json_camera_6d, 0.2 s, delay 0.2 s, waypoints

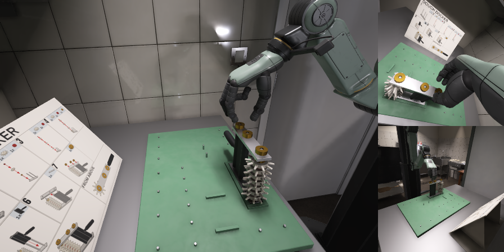R 151 -30 486, 3 89 46, -100 0 8, 33, tips 19 30 148, 31 82 150, 8 83 150, -13 48 79. Base. Camera 422, -4 -89 -46
{"arm": {"position": [0.151, -0.030, 0.486], "rotation": [-0.070, 0.465, -0.883, -0.997, -0.002, 0.078], "gripper": 0.033, "thumb": [0.019, 0.030, 0.148], "index": [0.031, 0.082, 0.150], "middle": [0.008, 0.083, 0.150], "ring": [-0.013, 0.048, 0.079]}, "base": [0.000, 0.000, 0.000]}

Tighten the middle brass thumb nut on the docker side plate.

{"arm": {"position": [0.156, -0.011, 0.466], "rotation": [0.214, 0.441, -0.872, -0.976, 0.134, -0.172], "gripper": 0.033, "thumb": [0.019, 0.030, 0.148], "index": [0.031, 0.082, 0.150], "middle": [0.008, 0.083, 0.150], "ring": [-0.013, 0.048, 0.080]}, "base": [0.000, 0.000, 0.000]}
